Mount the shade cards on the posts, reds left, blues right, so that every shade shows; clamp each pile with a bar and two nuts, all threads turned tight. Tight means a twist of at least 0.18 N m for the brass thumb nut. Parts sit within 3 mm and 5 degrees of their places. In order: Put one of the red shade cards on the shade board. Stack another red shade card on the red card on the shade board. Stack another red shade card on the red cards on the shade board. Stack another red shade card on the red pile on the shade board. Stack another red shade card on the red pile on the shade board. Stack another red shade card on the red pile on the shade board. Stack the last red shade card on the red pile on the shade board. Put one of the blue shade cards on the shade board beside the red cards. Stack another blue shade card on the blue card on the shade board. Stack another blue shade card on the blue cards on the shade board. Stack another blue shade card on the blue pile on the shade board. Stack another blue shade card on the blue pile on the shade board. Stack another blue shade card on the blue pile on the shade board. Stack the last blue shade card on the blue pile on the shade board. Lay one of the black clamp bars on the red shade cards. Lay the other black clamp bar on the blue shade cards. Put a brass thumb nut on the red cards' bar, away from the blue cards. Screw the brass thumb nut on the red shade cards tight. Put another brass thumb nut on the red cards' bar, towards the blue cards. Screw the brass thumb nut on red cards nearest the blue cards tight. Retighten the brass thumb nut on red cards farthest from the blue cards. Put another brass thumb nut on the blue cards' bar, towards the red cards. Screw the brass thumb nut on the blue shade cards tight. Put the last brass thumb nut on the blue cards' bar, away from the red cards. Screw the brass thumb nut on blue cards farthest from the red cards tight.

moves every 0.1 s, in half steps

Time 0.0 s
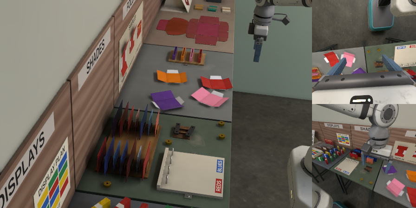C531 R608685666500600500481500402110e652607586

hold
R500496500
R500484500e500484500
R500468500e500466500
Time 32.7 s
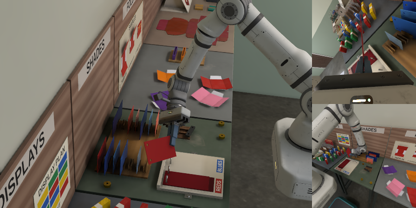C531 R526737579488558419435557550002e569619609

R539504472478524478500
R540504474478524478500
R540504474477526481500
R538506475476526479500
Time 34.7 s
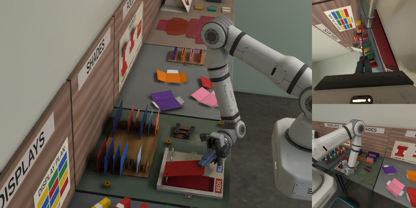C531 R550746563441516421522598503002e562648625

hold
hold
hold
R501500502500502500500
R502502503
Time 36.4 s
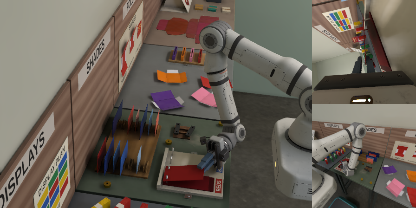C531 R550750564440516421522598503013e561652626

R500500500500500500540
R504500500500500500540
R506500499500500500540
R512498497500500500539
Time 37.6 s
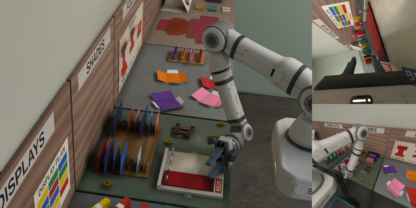C531 R558749563442516420519598505048e564654631

R476490507519482516466
R465486512523478519500
R460486515524478521500
R452486517525478522500
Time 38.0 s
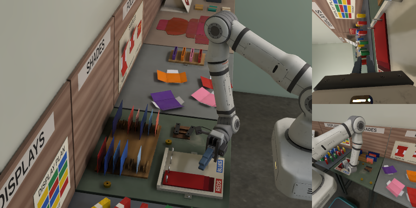C531 R550746565452523415502597525014e564643625

R446486519524478521500
R441484522524480521500
R437484524522480522500
R431484525522478522500
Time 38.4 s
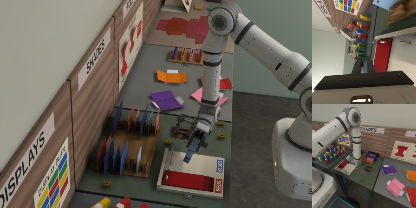C531 R537743570462531413482590540014e565633619

R428484527524478521500
R426484528524480521500
R424484529525480522500
R421486529525478522500
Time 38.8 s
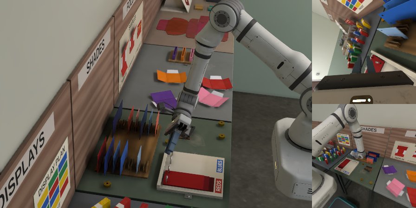C531 R521740576470542414461577551014e565628613

R420486530524478521500
R420486530524480521500
R423488530524480521500
R423488530522478522500
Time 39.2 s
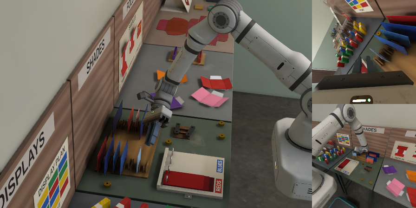C531 R504737582477553418442560555014e564627609

R421490529522478522500
R424492529524480521500
R429494529524480521500
R430496528525480522500
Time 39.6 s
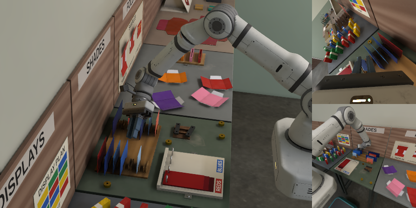C531 R488735588481563425425541553014e560631607

R434498526525478522500
R439500523522478522500
R445502521522478522500
R450506521524480521500
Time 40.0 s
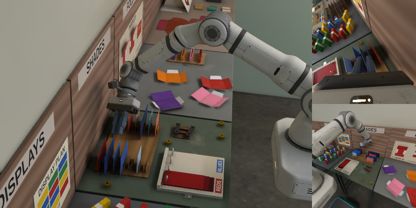C531 R477735593482571432414522546014e557637606

R456508520524480521500
R464510517525480522500
R471512513525478522500
R477518512521480520500
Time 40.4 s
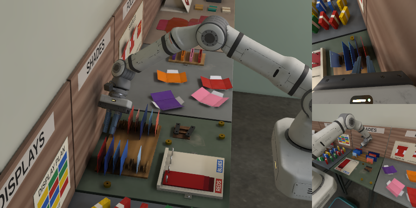C531 R468738596480580444405498532014e554640604

R482526509519482516500
R488538507514488512500
R495544503510492508500
R500542500
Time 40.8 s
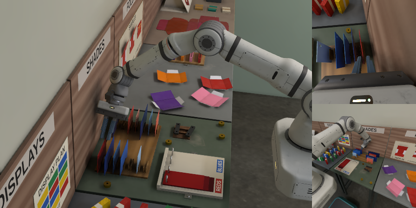C531 R466746598478583450403488523014e552644603

R500528500
R500514500
hold
hold
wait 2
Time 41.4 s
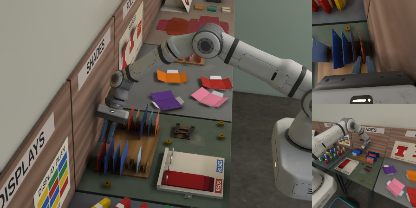C531 R466749598477584450403488523014e551647603

R508508498
R512516497500500500486
R511514498
hold
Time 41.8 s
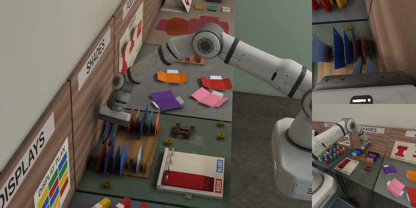C531 R468751597477583450403488523006e552647603

hold
hold
hold
R502498499
R502484499
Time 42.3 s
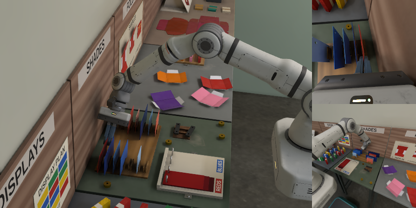C531 R468751597477583450404488523002e552647603

R502466499
R503432501
R503412501497502499500
R508412498492506495500
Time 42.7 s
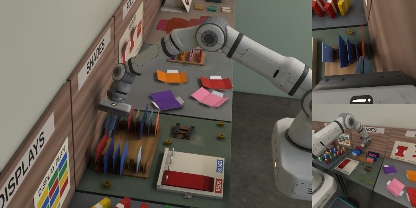C531 R468739597477583449404488524002e555639602

R516426492488512491500
R525444487482516485500
R531456486477520481500
R537468485476522479500
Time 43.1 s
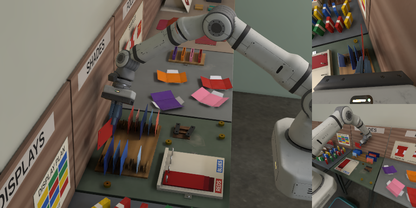C531 R473726595479579442406501535002e559630602

R543474481476522479500
R548480478476522479500
R552486478476522479500
R557492478476522479500
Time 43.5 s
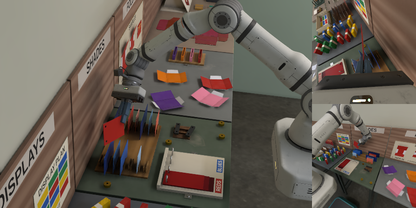C531 R482722591480571432415522548002e563624604

R558496477474522480500
R562500475474522480500
R564504475476522479500
R566508474476522479500
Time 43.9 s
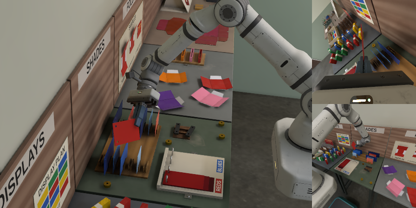C531 R494722586477562425427540555002e568619605

R566512474476522479500
R568516473476522479500
R568518473476522479500
R566520474476522479500
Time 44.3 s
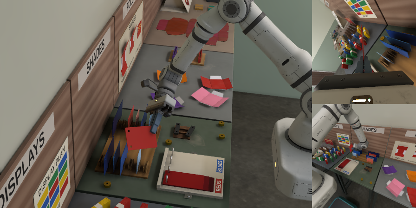C531 R510725580472550418446563557002e570617607

R566522474476522479500
R565524477476522479500
R564526478476522479500
R561526477476522479500
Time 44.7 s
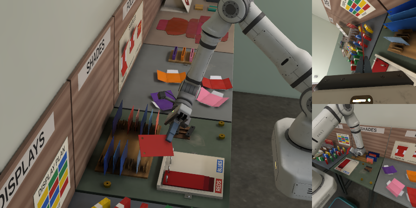C531 R523730575465540415466579551002e570619611

R558526477476522479500
R555526479476522479500
R551526481474522480500
R546526484476524479500
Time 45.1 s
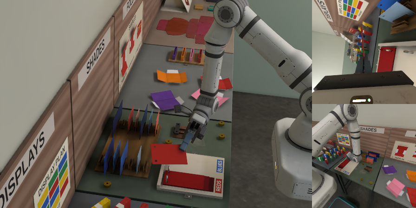C531 R535736571456530416487591540002e568626616

R543524486476524479500
R537522487477522481500
R531522489477522481500
R523520491476522479500
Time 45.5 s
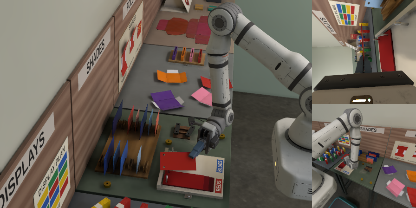C531 R543741568445523420506597524002e565635621

R519516493476522479500
R514516496478520483500
R511518498482516485500
R504516500488510491500
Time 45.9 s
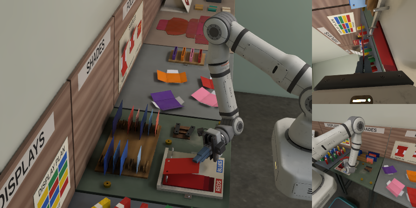C531 R546745567437518425521598506002e563645625

R502512499495506496500
R502506499499502498500
R500502500
hold
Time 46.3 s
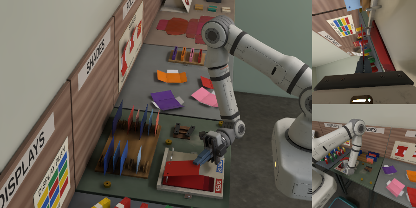C531 R546747567435518426523597503002e562647625

hold
R499504498
R499508498
R499510498
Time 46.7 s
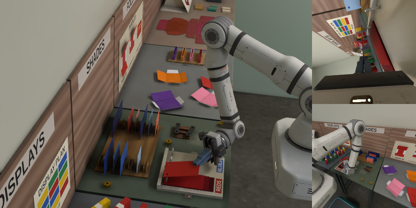C531 R546748567435518426523597503002e562648625

R500512500
R500514500
R500512500
R500508500
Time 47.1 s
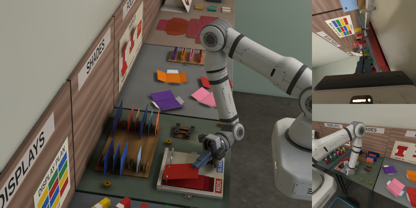C531 R546750567435518426523597503002e561651625

hold
hold
hold
R500498500500500500511
hold
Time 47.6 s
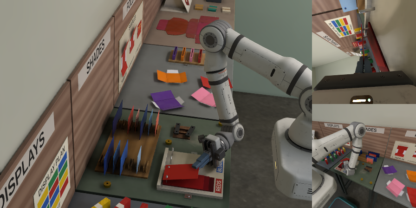C531 R546751567435518426523597503002e561651626

hold
hold
hold
hold
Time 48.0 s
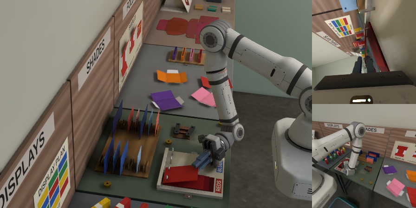C531 R546751567435518426523597503013e561651626

R503500501500500500540
R506500499500500500540
R512500497500500500538
R519500496
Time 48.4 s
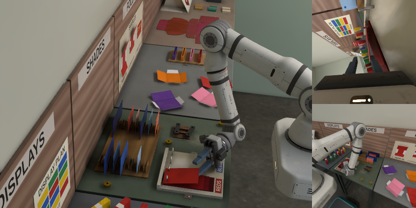C531 R548751566435518426523597503044e561652626

R524500497
R526498496
R524498497500498500460
R521498499502496503460
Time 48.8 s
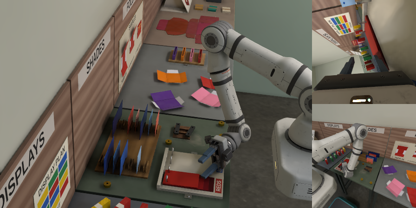C531 R553751566436518425523597504057e563653629

R511496507507492508460
R499492517512486512461
R485488525518482517500
R477486532521478520500
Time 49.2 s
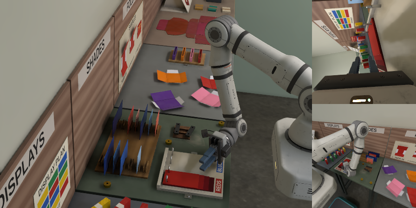C531 R552749570442519421512598515021e566649632

R471484541521476520500
R465482547522476522500
R462482553522476522500
R458484558522476522500
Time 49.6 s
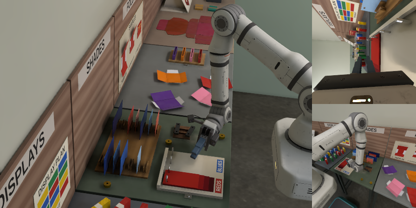C531 R544745580454525415493595532013e570638631

R454484563521476520500
R450482565520476521500
R448482569521476523500
R446484572522476522500
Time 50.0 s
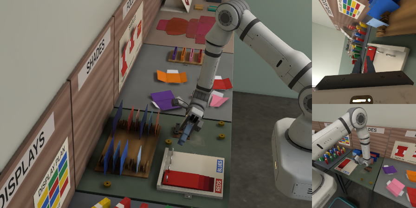C531 R534741595465532412472586543013e573633630

R445484575522476522500
R443484576522478522500
R443484576522478522500
R443486576522476522500
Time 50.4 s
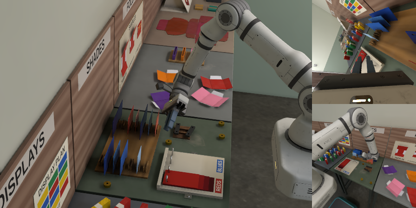C531 R522738611474542413451572549013e573633631

R443488576520476521500
R443490576520476521500
R445490575522478522500
R446492572522478522500
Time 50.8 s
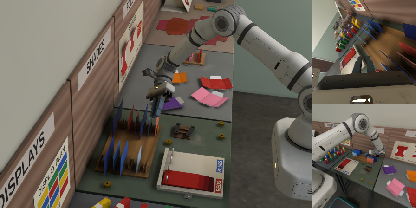C531 R510736627482552416432555549013e571639633

R448494569522476522500
R450496568522476522500
R452498564521476523500
R458502558521478523500
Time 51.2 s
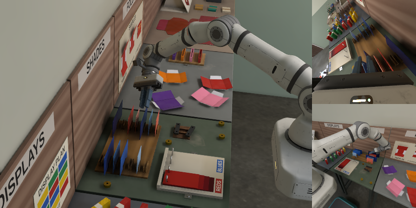C531 R500735641488562423417536542013e568650635

R462504553522478522500
R463506548522476522500
R469508542522476522500
R476514533522476522500
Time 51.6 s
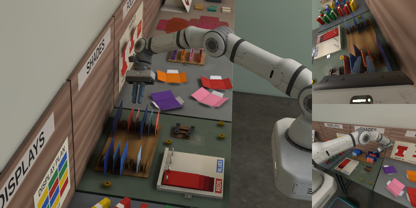C531 R493736650490571431407518532013e566661636

R482516527520478521500
R486522523519480519500
R489532516516484516500
R493544509511488510500
